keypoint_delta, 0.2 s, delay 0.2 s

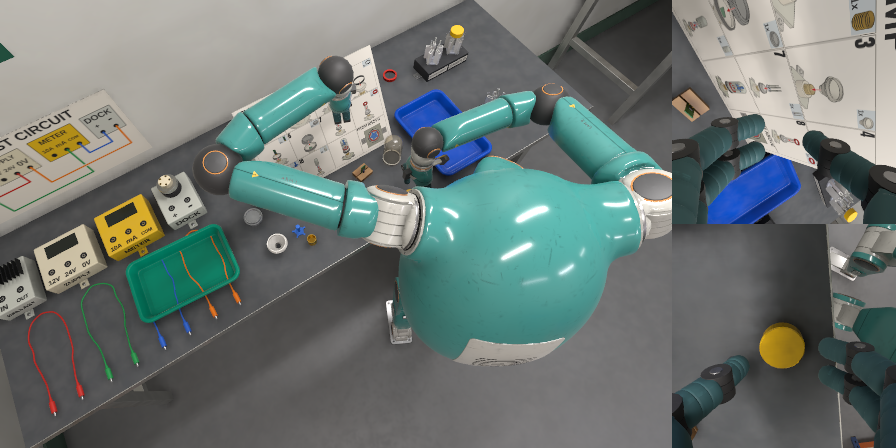R 177 1022 532, -1 100 0, 43 0 -91, 52, tips 0 -35 145, 12 34 147, -12 34 146. L -28 826 683, 0 90 43, -15 -43 89, 28, tips 0 23 146, 12 -22 147, -12 -22 147. Base. Camera 1074, -4 92 39, 100 5 0

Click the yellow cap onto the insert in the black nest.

R499529500498500505502500497t500500500i500500500m500500500 L500500500499498504501502496t500501500i500500500m500500500
